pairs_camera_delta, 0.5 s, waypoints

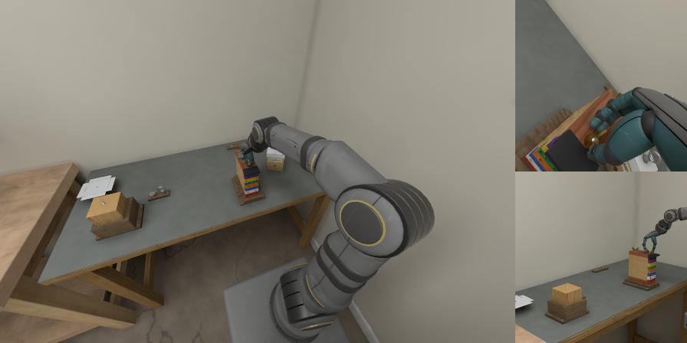R -37 -35 649, 0 72 70, -47 -62 63, 19, tips 5 23 104, 20 54 105, 7 56 106. Base. Camera 631, 0 -72 -69

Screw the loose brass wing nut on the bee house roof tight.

position x=+4 y=+1 z=+0 rotation rx=+0.0 ry=-31.9 rz=-31.1 grip=+2 thumb thumb_x=+28 thumb_y=+0 thumb_z=-3 index index_x=+0 index_y=+7 index_z=+0 middle middle_x=-4 middle_y=-3 middle_z=-5 | base forward=+0 left=+0 turn_left=+0.0
